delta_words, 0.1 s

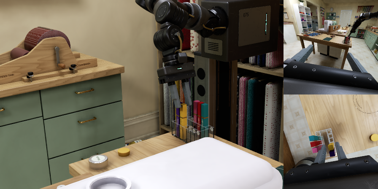R 111 410 1232, 18 93 -31, -87 0 -50, 31. L 725 307 1613, -55 7 -83, -81 16 56, 110. Camera 534, -1 29 96, 100 5 0

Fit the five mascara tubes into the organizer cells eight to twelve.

R down 1 away 1 L right 0
